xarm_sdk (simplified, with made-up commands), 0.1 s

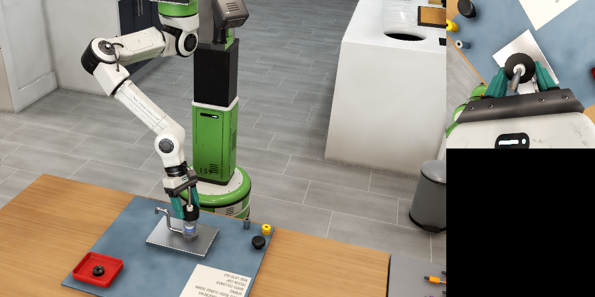R 812 227 129, 14 31 -94, 92 -40 0, 57. Base. Camera 1951 705 1078, -82 -27 -51, -32 95 2
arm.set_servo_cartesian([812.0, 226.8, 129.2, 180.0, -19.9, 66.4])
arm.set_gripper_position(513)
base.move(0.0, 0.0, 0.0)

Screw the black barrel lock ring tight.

arm.set_servo_cartesian([809.6, 227.8, 128.3, 180.0, -19.9, 56.5])
arm.set_gripper_position(423)
base.move(-0.1, 0.0, 0.0)
